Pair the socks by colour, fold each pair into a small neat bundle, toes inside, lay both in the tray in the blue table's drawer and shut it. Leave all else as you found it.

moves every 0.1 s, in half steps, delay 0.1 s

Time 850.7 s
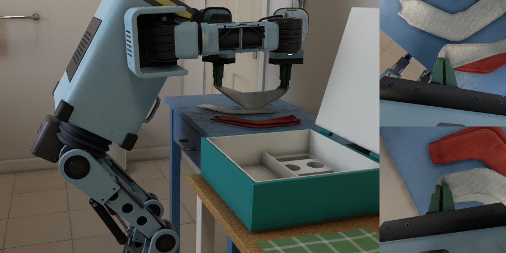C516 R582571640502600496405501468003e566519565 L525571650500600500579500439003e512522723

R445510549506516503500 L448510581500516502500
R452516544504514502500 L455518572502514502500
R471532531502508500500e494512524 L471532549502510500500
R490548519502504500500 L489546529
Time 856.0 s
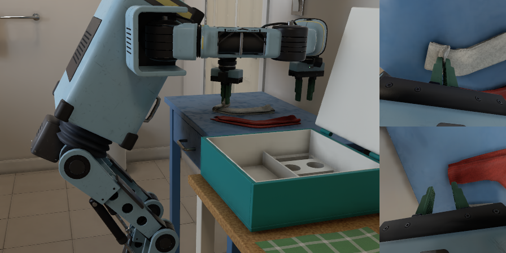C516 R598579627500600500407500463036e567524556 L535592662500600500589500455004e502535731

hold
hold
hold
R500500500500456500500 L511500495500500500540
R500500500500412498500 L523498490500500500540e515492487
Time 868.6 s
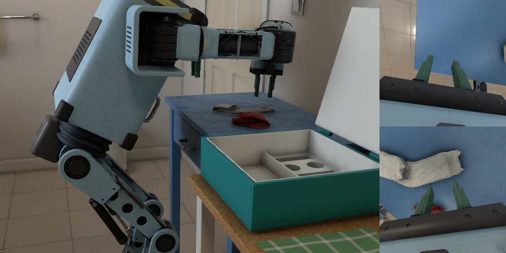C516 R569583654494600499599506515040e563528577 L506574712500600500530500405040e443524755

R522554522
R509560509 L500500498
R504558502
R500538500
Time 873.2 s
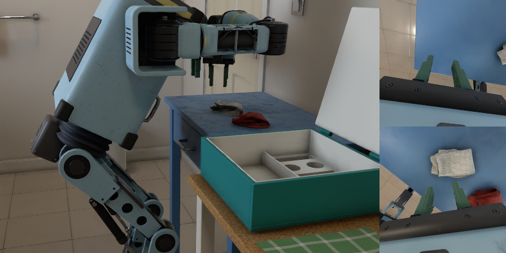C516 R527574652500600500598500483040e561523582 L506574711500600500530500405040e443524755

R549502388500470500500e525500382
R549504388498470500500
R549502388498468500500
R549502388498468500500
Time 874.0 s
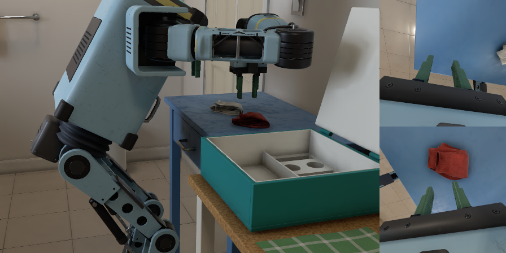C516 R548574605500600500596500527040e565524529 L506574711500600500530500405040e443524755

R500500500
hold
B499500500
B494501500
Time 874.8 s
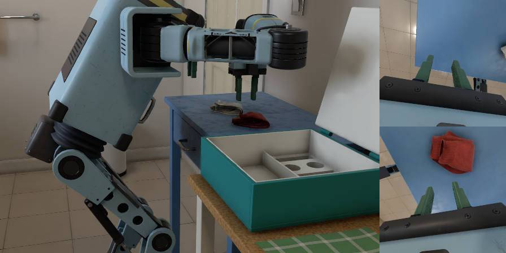C516 R545574602499600500595501530040e557524525 L503574711499600500530500405040e437525754

B442508500
B438508501
B436509501
B437509501
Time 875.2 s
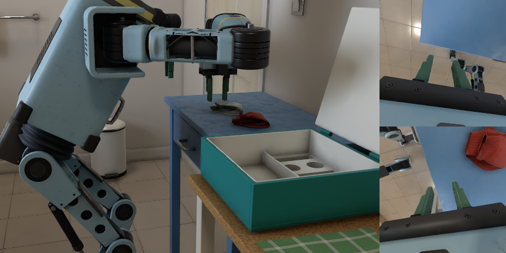C516 R522574598500600500595500530040e533524521 L479574707500600500530500405040e413525749

B441508500
B448507500
R504502500 B457506500
B467504500
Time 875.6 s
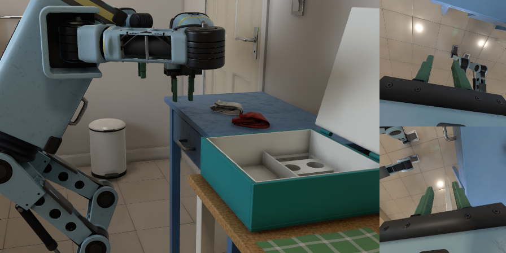C516 R492574593500600500595500530040e508524517 L449574702500600500530500405040e387525745

B479503500
B491501500
hold
hold
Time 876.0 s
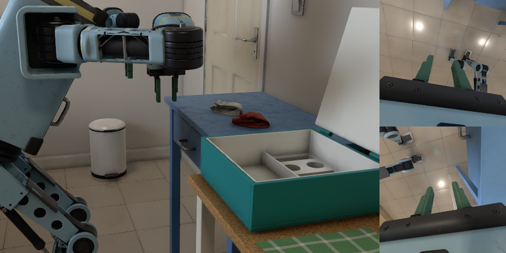C516 R482574591500600500595500530040e498524515 L439574700500600500530500405040e377525743

hold
hold
hold
hold
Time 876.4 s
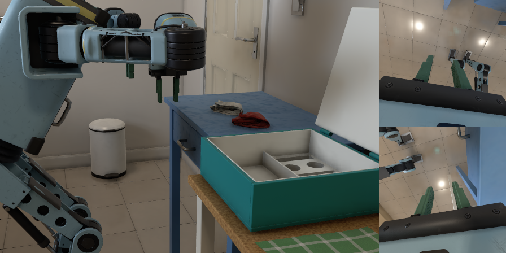C516 R483574591500600500595500530040e498524515 L440574700500600500530500405040e377525743

hold
R500530540506500484500
R500560580509500467500
R498572598512500461500
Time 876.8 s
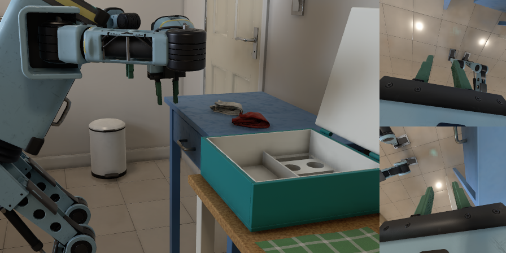C516 R483578596508600502595492530040e499525518 L440574700500600500530500405040e377525743

R498570598514500461500
R497570592514500459500
R500568586514500459500
R503570573514500459500e485546591
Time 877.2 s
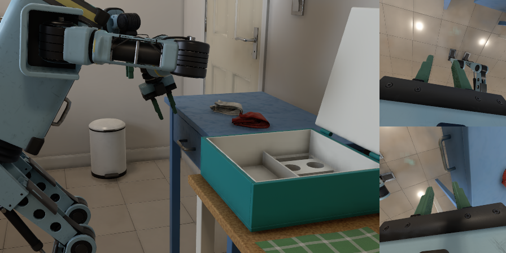C516 R482594616536593511588462528040e501534541 L440574700500600500530500405040e377525743

R509572555514502459500e481546574
R513572533514502457500e478550556
R516572518512500459500e478552542
R521566510511498465500e481544528
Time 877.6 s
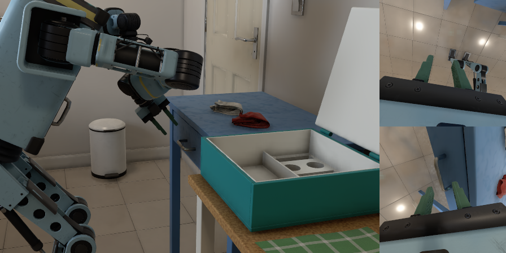C516 R485609626562576519573436523040e497544557 L440574700500600500530500405040e377525743

R525558509509500475500
R533548509506500484500
R537540510
R539536510
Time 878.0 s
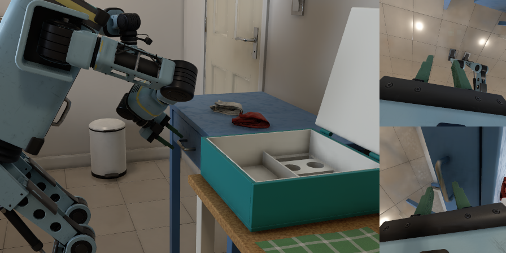C516 R491621629573564523561423519040e494552561 L440574700500600500530500405040e377525743

R535534509
R523520506
hold
R500500500
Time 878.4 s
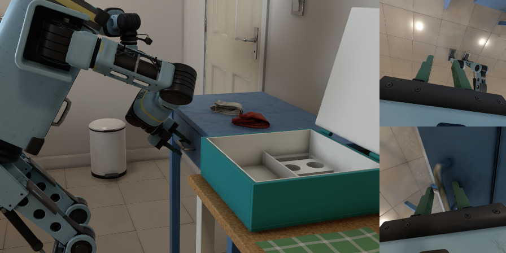C516 R497626631573564523561423519040e493554561 L440574700500600500530500405040e377525743

hold
R500500500500500500460
hold
hold
hold
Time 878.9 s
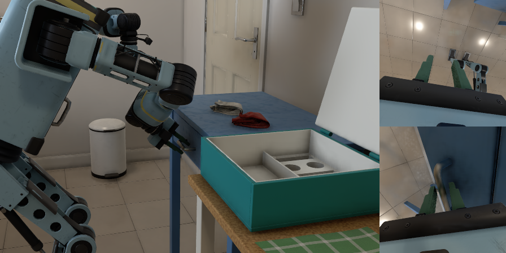C516 R497626631573564523561423519020e493554560 L440574700500600500530500405040e377525743

hold
hold
R494502499
R471502491499502506500
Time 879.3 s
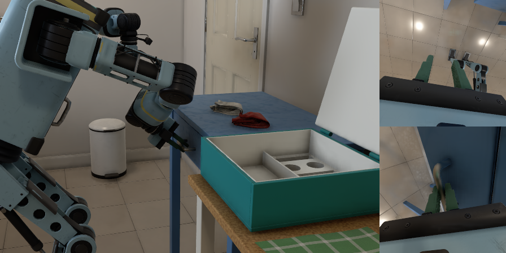C516 R498626631573564523561423520012e493554561 L440574700500600500530500405040e377525743

R443504484499502510500e496506504
R424504478498502516500e496508504
R416504478498500522500
R410506475495500528500
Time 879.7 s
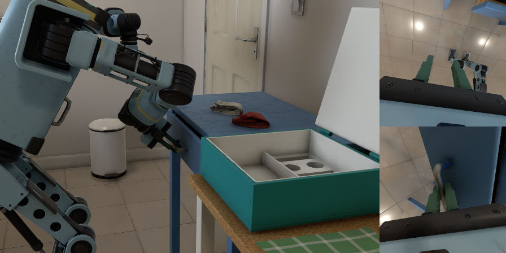C516 R488626627570568521565427522012e492555562 L440574700500600500530500405040e377525743

R404506475495500534500
R396508472492502539500e495518491
R392508471492502543500e493520493
R392508471492502543500e489526489
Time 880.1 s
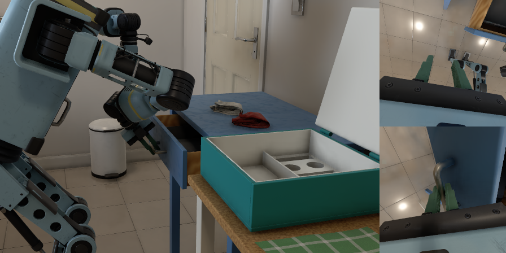C516 R469627621554582516578443526012e491558561 L440574700500600500530500405040e377525743

R390508471492502543500e487532489
R390506471492502543500e485534488
R396506474494502542500e483534488
R433504485497504528500
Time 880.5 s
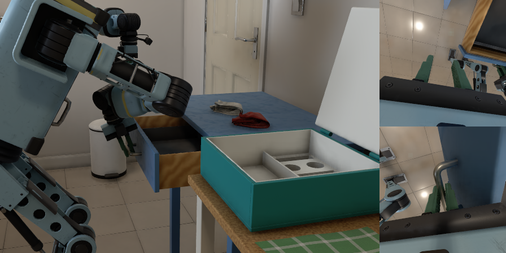C516 R447627614529596507590471531012e488564560 L440574700500600500530500405040e377525743

hold
hold
hold
R488498503504504504540 L500500500500500500540
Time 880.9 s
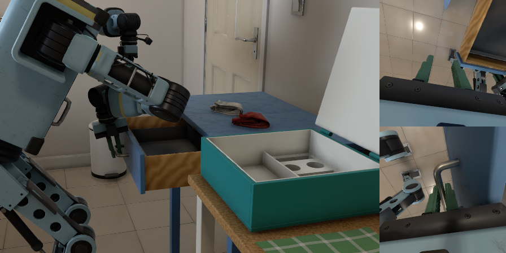C516 R439627611518598504593482532012e487566559 L440574700500600500530500405040e377525743

R478486500504504504540 L500500500500500500540
R476456496502504502532 L500500500500500500540
R477426494500502504500e508478521 L506500499500500500540
R484410494499504506500e523440534 L536502485500506498533
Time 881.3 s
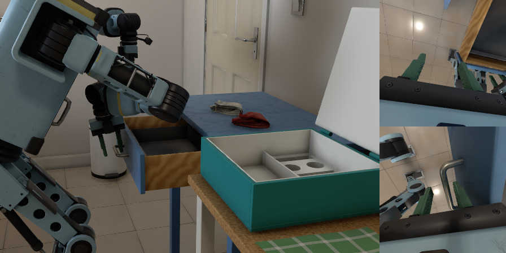C516 R435623611516599505594483530050e487567560 L440574700500600500530500405077e377525743

R498408498499510506500e533412535 L569504471500510496500
R532416499499522508500e536418498 L586506462500512496500
R566424500497536512500 L588506460502512496500
R592432501497548514500 L588506460502512496500
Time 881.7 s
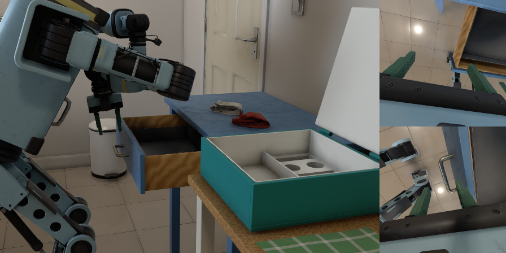C516 R436604610513599503597487522054e493552564 L452575695502600500525500403110e392526742

R606440504499554512500 L586506460500512496500
R612448507501556510500 L586506462500512496500
R614454505503558508500 L586506462500512496500
R618464504506558505500e510472439 L586506462501512494500e576500461
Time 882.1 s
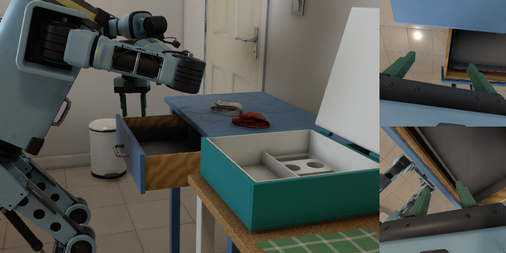C516 R457591612504600500599496483054e499544548 L471576687504600501516500401110e412529736

R622474504506558503500e507472448 L586506460501512494500
R624482504504560500500e502486462 L586504460501512494500
R626488504504562496500e501490474 L586504462500512496500
R626492502505562494500e502490484 L588504462500512496500
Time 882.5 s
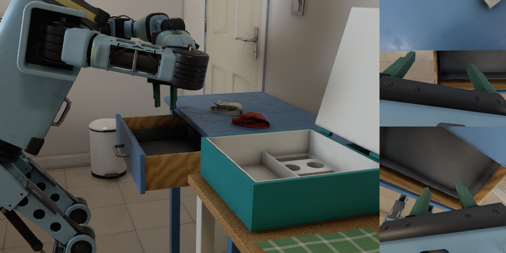C516 R483584613501600503582500442054e500539537 L490577678507600501507500400110e428529727

R628492503503562494500e503488494 L588506462499512494500
R626492502503560494500 L586504462499512494500
R626494502503560494500 L586506462501512494500
R626494502501560492500 L588506462501512494500
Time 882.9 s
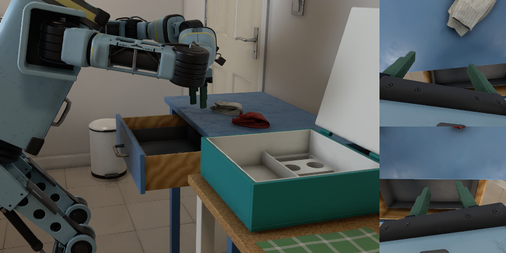C516 R511582615506600503547500412054e500537536 L509578670510600499498500400110e442529715

R626494502501560492500 L586506462501512494500
R620496504501560492500e501480552 L584504464500512496500
R612496503499556494500 L580504466498512496500
R574496501499536494500 L552502477
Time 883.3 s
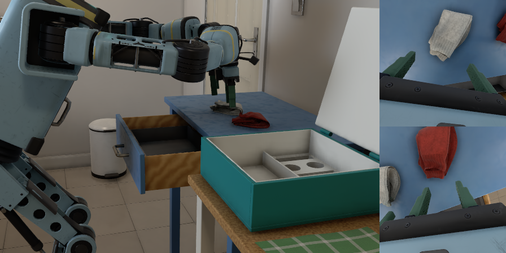C516 R538580615511599501503500400054e501534544 L528579662512599499488500401110e453530698

R528502503498514496500 L519502492500502496500
R504500502
L500498502
hold
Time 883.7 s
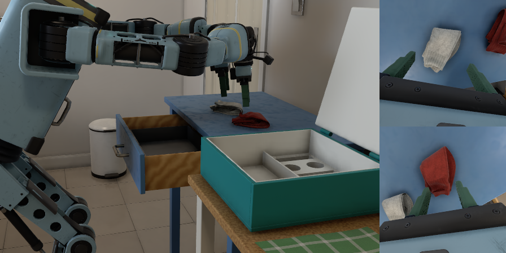C516 R548579616514599498487500401054e500532551 L534580659514599498485500401110e457529691

hold
hold
R500518502500500500540 L500516500
R500534502500500500540 L500534500
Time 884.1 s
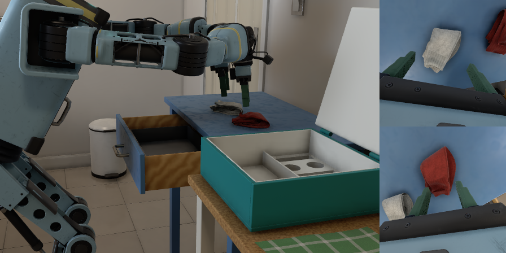C516 R548579616514599498487500401054e500532551 L534580659514599498485500401110e457529691

R500542500500500500540 L500544500
R500540500500500500535 L500540500
R500540500 L498540500
R498542500 L500540500
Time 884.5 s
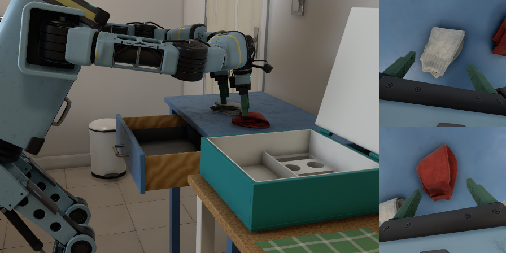C516 R548587616514599498487500401104e500536551 L534588659514599498485500401110e456533691

R500540500 L500542500e500514496
R500538500 L500536500
R500524500 L500522500
hold
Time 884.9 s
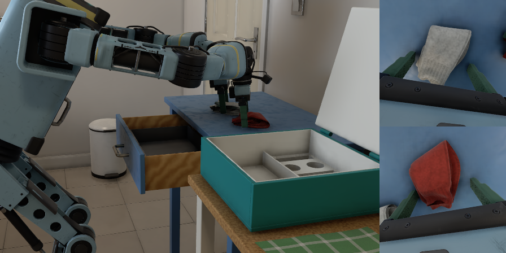C516 R548596616514599498487500401110e499541552 L534596659514599498485500401110e456537690

hold
hold
R500502498500500500460 L500500500500500500460
R498502498498500500460 L500500500500500500460
R498502500498500500460 L500500500500500500460
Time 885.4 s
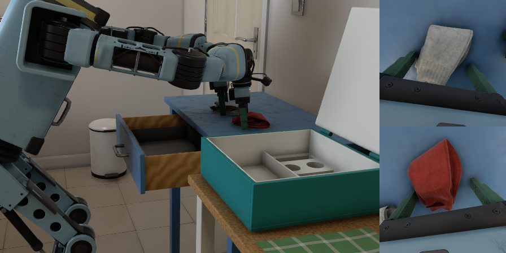C516 R548597616514599499487501401110e499541551 L534597659514599498485500401103e456538690

R500502500498500500460 L500500500500500500460
R500502500500500500460 L500500500500500500490
R500502498500500502460 L500500500500500500490
R500502498500500502490 L500500500500500500490
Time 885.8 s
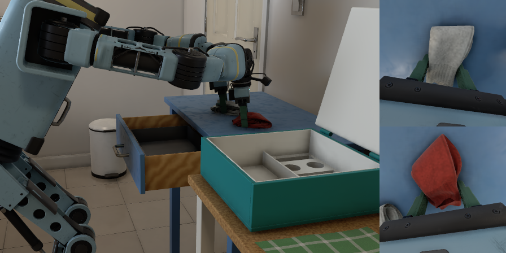C516 R548597616514599499487501401053e499541551 L534597659514599498485500401052e456538690

R500502500498500500490 L500500500500500500490
R500502500498500500490 L500500500500500500490
R500502500500500500490 L500500500500500500490
R500502500500500500490 L502500500500500500490
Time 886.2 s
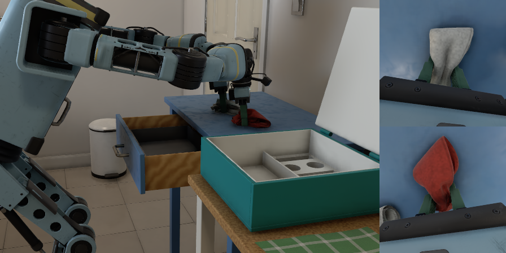C516 R548597616514599498487500401027e499541551 L534597659514599498485500401032e456538690

R500502500500500500490
L500500498500500500497
R500502500500500500503
L500502500
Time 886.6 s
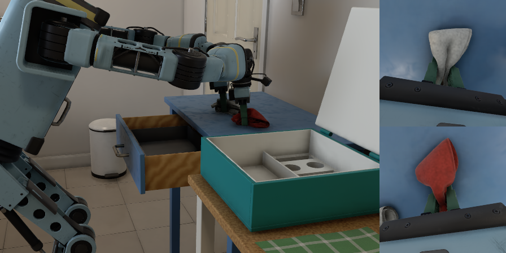C516 R548597616514599498487500401014e499541551 L534597659514599498485500401020e456537690

hold
R502498500 L500500500
R502474500e504480498 L500476500
R500446500 L500446500
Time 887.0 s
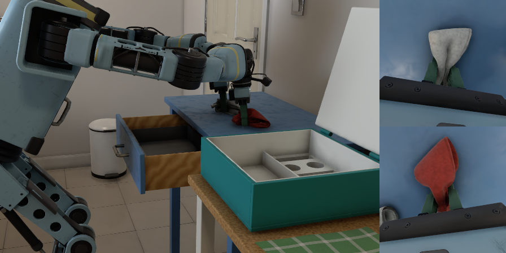C516 R548597616514599498487500401021e499541551 L534597659514599498485500401020e456538690

R500426500 L500428500
R500426500 L500428500
R502448500 L500450502
hold
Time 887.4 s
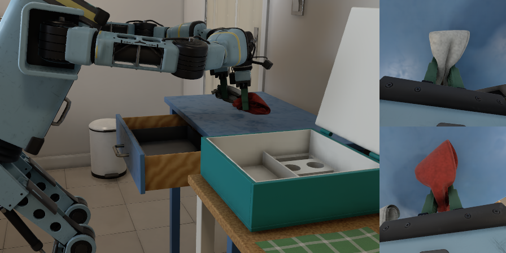C516 R548582616514599498487500401021e500534551 L534582659515599498485500401020e457531691

R500500500 L500500500
hold
hold
hold
hold
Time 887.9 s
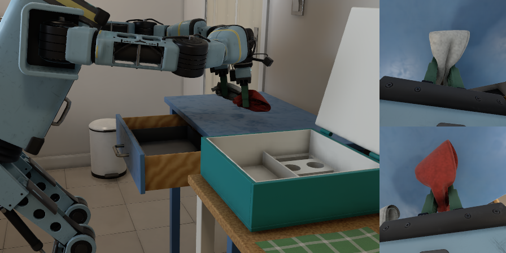C516 R548581616514599498487500401021e500533551 L534581659514599498485500401020e457530691

R459500492500490502500 L457500492500492504500
R415500482502482504500e505512432 L411502483501482506500e472502562
R394500474501480506500e501512426 L391502481501476508500e465502567
R392500473499478508500e498512438 L387502481499476508500e466506557
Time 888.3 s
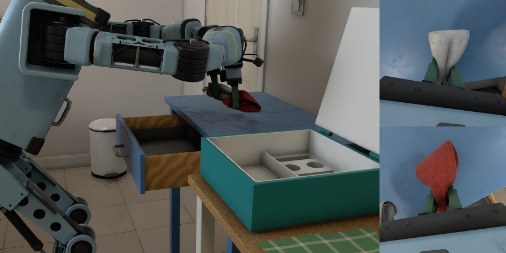C516 R536581613512599500496500400021e501535544 L523581657512599500494501400020e454531698

R392502475499476508500e495514447 L387504481499476508500e469508551
R392504475499478508500e495514453 L387506481499476510500e470510543
R390502475499478508500e494512459 L388504479499476510500e472510535
R392502475499478508500e493512467 L390504479499478510500e475510532
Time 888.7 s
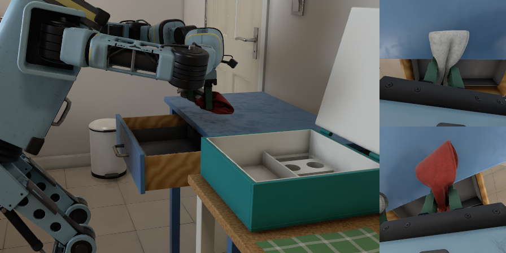C516 R513582607507600501512500401021e500537531 L499582652507600501512500401020e446532709

R400512478499480508500e494516475 L397514482499478508500e475514526
R413524481499482508500 L411526483497480508500
R433544485497486508500 L431544487497486506500
R453562489498490504500 L451560491499490506500
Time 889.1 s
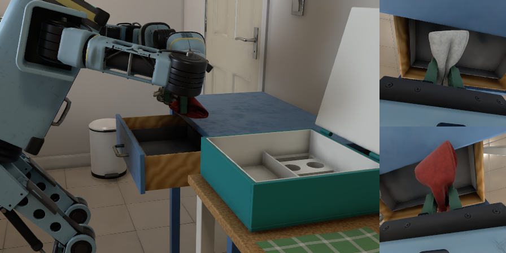C516 R493586602502600501527500404021e498541526 L478586648502600500526500404020e441535715

R473580493500494502500 L471580493500494504500
R486594497 L488594497
R496602498e484544496 L496602500e488546495
R500602498e484540498 L498602500e491544491
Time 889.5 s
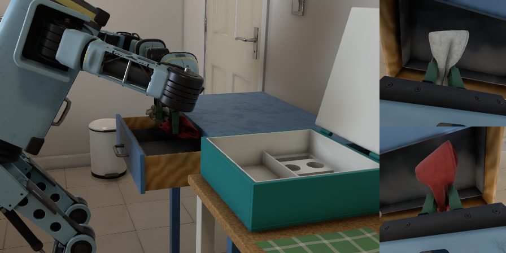C516 R487604601500600500530500405021e496550524 L473604647500600500530500405020e438545715

R500596498500500500500 L500594500e491544489
R498588500 L500586500e491542487
R500574500 L500574500e491534489
R500560500 L498560498e493528489
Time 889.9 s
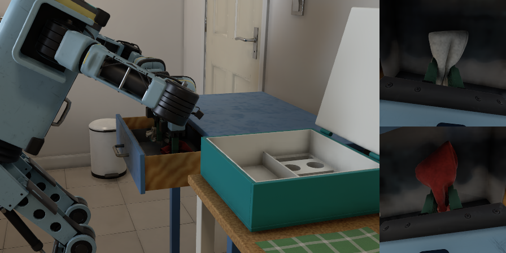C516 R487624601500600500530500405021e492559524 L473624647500600500530500404020e436554713

R500534500 L498534498
R498512498 L500512500
R500500500
R500500500
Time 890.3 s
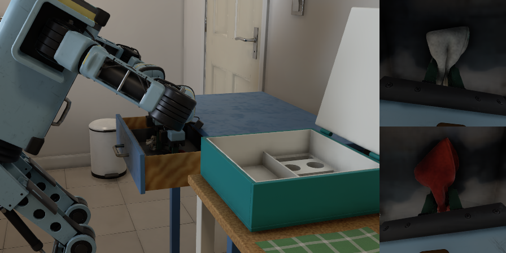C516 R487630601500600500530500405021e491562524 L473631647500600500529500404020e435558711

hold
hold
hold
R502500500
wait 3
R500500500498500500540 L500500500500500500540
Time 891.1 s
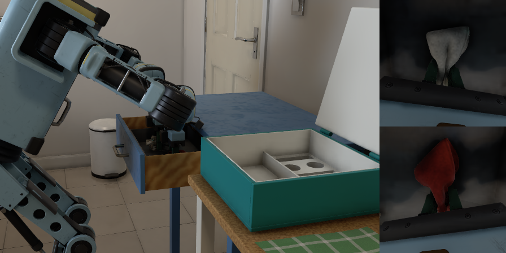C516 R488630601500600501530501405021e490562524 L473631647500600500530500404020e435558711

R500500500498500500540 L500500500500500500540
R500500500500500500540 L500500500500500500540
R500500500500500500540 L500500500500500500540
R500500500500500500537 L500500500500500500540
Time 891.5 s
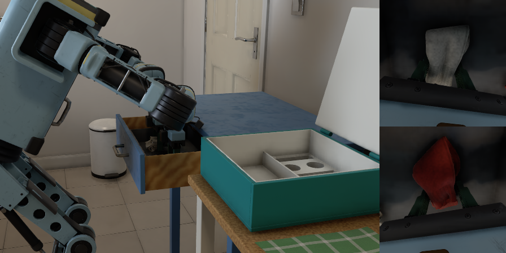C516 R488630601500600500530500405062e491562525 L473631647500600500530500404057e435558711

L500500500500500500528
hold
hold
R500480500 L500482500
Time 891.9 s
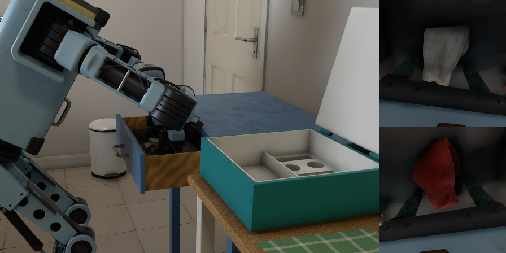C516 R488630601500600500530500405092e491562525 L473631647500600500530500404092e435558711

R500442502 L500444500
R502412502 L502412500
R500400500 L502398500e513450515
R500396500e520450498 L500396500e513446513
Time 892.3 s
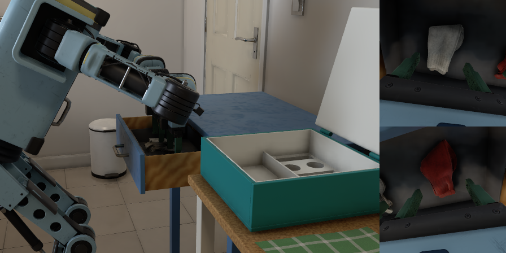C516 R488617601500600500530500405092e492558524 L473617647500600500530500404092e436554713

R500396500e520446500 L500396500e513446509
R500396502 L500398500e511448507
R500396502500500502500 L500398500e512448505
R500414502 L502416500
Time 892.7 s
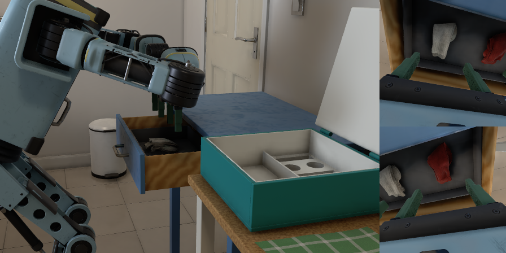C516 R487594601500600500530500405092e497547524 L473595647500600500530500404092e439542716

R500458500 L500458500
R500492500500500500500 L500490500
hold
hold
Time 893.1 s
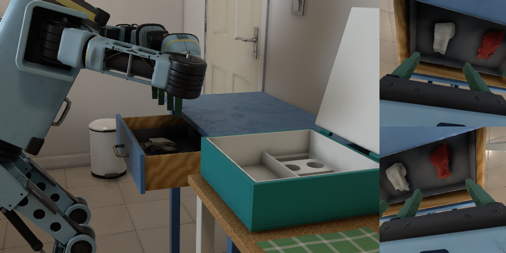C516 R487586601500600500530500405092e498542525 L473586647500600500530500404092e440536716

R500500500
R496502502500500500460 L498500504
R457512508500500500460 L478492536
R410526513500500500460 L454484576
R386532519500500500460 L440478599
